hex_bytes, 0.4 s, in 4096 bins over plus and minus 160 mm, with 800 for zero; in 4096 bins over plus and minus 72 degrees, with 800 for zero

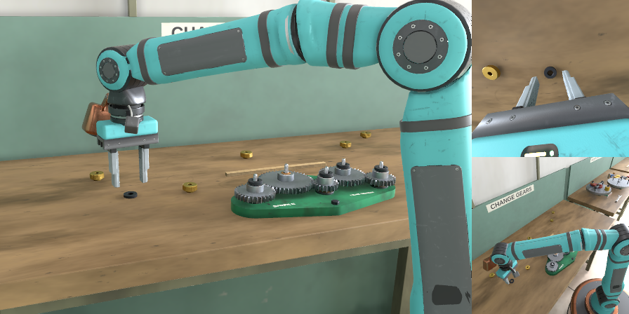R -208 369 1004, 0 100 0, -86 0 -51, 48. Base. Camera 408, 1 30 95, 100 -2 0

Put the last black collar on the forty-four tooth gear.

803801860800800800910800800800
